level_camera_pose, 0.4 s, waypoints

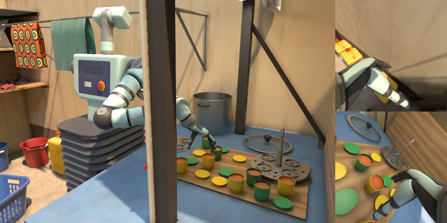R 129 425 893, -1 100 0, 98 1 -20, 81, tips 13 -10 103, 18 89 104, 3 90 105. L -164 370 1614, 71 70 6, 43 -36 -83, 81, tips 13 10 103, 18 -89 104, 3 -90 105. Base. Camera 1298, -1 29 96, 100 2 0
R532606473499600500598501480081t500500500i500500500m500500500 L459593654571570506543464417081t500500500i500500500m500500500 B500500500

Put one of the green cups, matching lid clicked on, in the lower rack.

R530605473500600500598500480081 L457592653572569506542464417081 B513491519
